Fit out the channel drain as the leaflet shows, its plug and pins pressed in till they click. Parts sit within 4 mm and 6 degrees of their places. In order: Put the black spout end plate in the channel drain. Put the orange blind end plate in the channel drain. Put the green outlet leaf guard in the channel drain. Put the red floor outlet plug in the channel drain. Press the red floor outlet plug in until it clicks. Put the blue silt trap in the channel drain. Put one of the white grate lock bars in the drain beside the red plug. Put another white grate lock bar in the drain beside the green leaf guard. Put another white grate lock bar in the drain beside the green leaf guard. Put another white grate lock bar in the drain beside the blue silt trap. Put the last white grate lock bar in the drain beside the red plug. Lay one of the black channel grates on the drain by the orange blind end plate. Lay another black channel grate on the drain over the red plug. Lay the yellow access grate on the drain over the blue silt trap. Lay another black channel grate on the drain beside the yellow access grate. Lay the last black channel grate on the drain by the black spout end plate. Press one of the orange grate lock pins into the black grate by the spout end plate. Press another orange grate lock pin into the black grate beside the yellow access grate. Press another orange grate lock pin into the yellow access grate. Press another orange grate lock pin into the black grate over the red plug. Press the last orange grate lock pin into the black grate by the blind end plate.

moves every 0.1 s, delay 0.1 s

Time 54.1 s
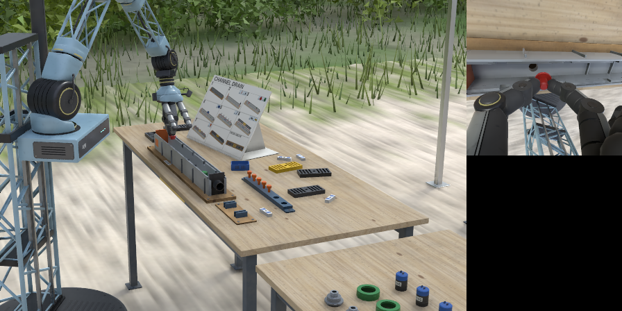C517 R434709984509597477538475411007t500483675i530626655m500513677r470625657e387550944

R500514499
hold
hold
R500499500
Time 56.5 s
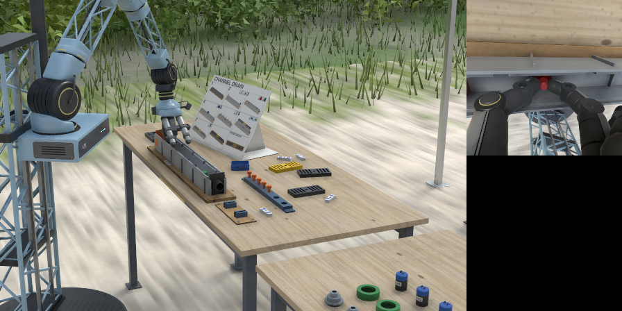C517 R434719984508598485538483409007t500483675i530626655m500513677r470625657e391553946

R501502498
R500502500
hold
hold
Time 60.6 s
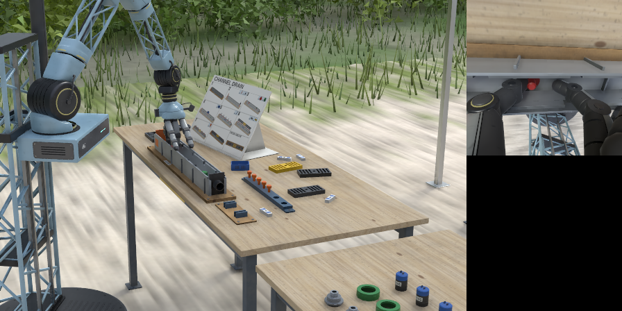C517 R437720979507599489539487409036t500463680i530625656m500522678r470625657e394552941

R499494494t500514496m500499501r500501499
R500483494t500517495r500501499
R500474495t500519494m500499500r500503497
R504469495499498500500t500520493e492485480
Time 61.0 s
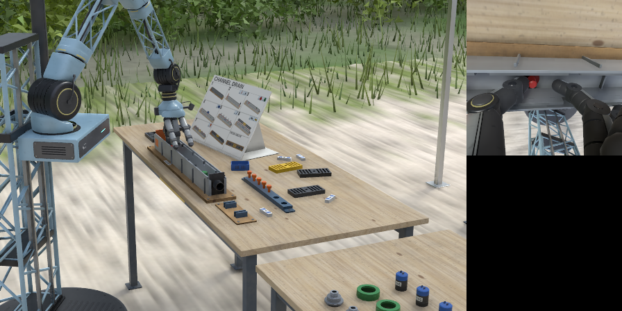C517 R436717979507599488539486409034t500464679i530625656m500522678r470623659e393550940

R510471495500494500500t500511496e496486477
R524477491500488500500t500499500e506491477
R540485484501482501500t500495502
R552494478501478502500
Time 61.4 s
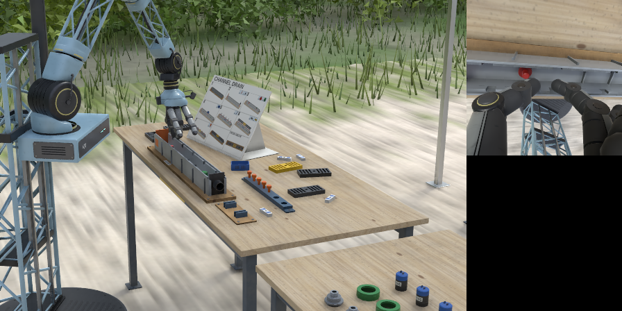C517 R441706976508599489546486412016t500482674i530625656m500521678r470622659e391544931

R558499476501477502500
R557502476501476501500
R558503477502476501500
R559505476502476501500
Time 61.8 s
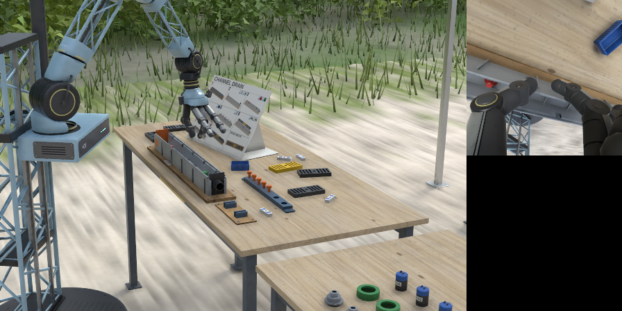C517 R465705967508599493575489434020t500477676i530625656m500521678r470622659e407548919

R560507475501475502500
R559509475501475502500
R560512476501475502500
R558516476501475501500e544530469
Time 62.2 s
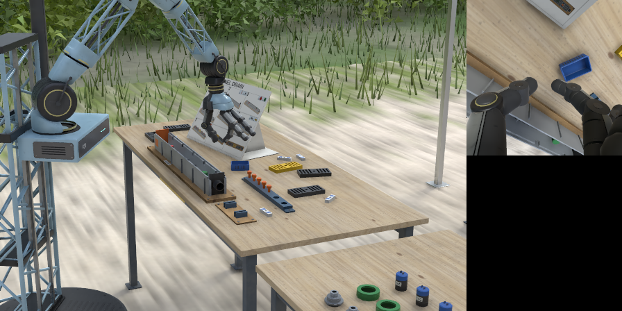C517 R486707958507600497591493460021t500477676i530625656m500521678r470622659e420553910

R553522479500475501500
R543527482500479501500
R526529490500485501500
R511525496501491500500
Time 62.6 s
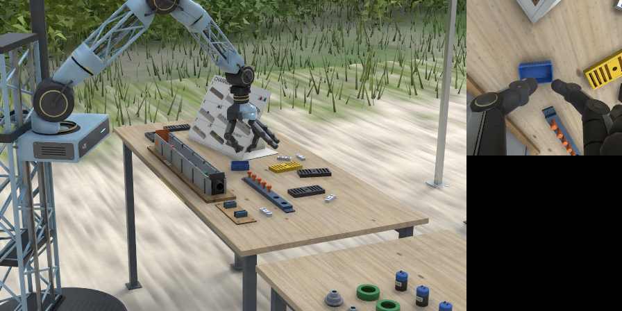C517 R508715950504600499600496492021t500477676i530625656m500521678r470622659e437566900

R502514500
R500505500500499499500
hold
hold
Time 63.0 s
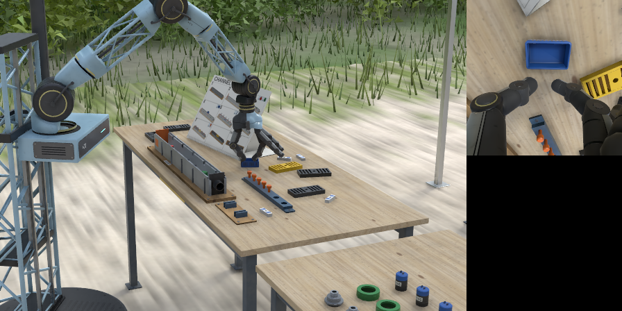C517 R511722949504600500600496500021t500477676i530625656m500521678r470622659e442572899

R499493499500492500500
R498487499500483500500
R495480496500472500500
R490477494500465500500
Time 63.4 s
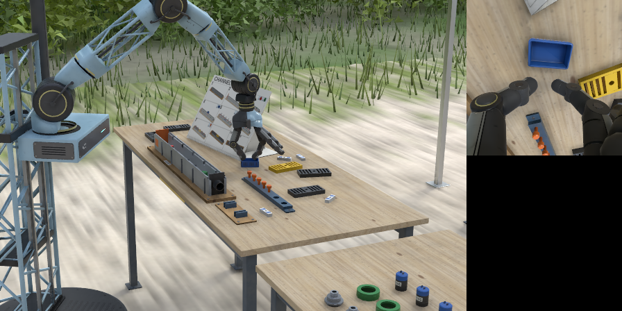C517 R511720949504600500599496511021t500477676i530625656m500521678r470622659e441570897

R486476491500460500500
R483477489500459500500e492488465
R480481488500459501500e493490464
R479483487500459501500e492491466
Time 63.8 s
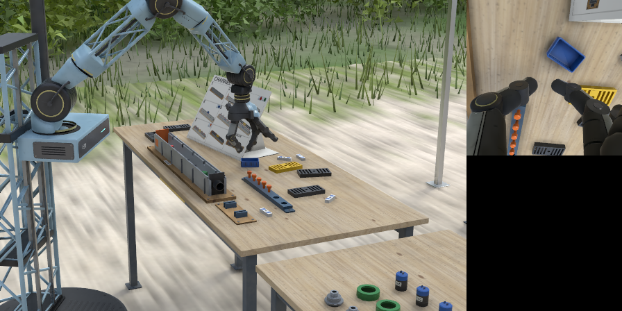C517 R505709945504600502576496565021t500477676i530625656m500521678r470622659e437564881

R477485488500458501500e491492468
R476487488500458500500e491494469
R476490492500459500500e494496472
R478493499499459501500e499501477
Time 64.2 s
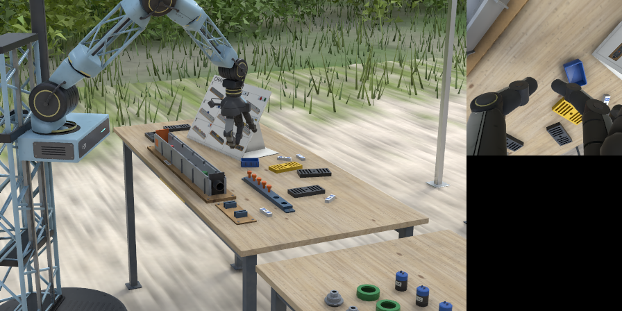C517 R497704941502600504533496594021t500477676i530625656m500521678r470622659e434561872

R491499511499458501500
R506505520499458501500
R516508524500459500500
R518509524500459500500
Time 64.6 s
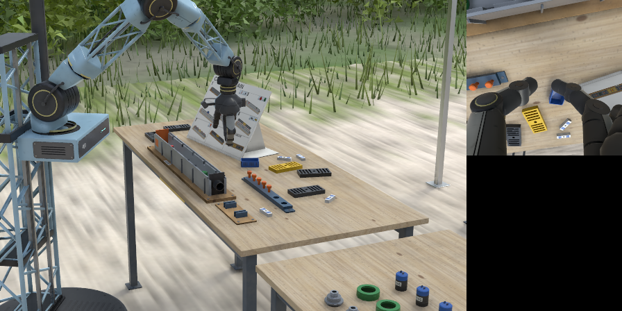C517 R492703944499600503476497597021t500477676i530625656m500521678r470622659e437565865

R517510523500458500500
R517513522500458500500e527537502
R516517520500459500500e526538503
R513520518500459499500e523537504
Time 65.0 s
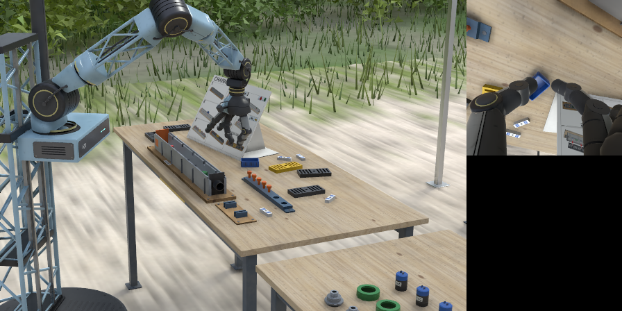C517 R499707953497600502426496567021t500477676i530625656m500521678r470622659e449579866

R508523513500460499500
R504525509500463499500
R502521503500470500500
R500516501501478500500
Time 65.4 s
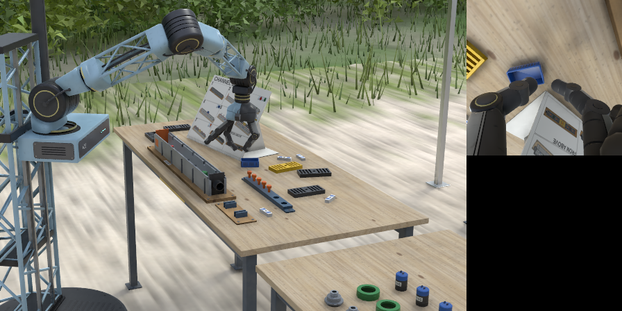C517 R503716959496600500402496518021t500477676i530625656m500521678r470622659e457593867

R500508500501489499500
R499503500500496499500
hold
hold
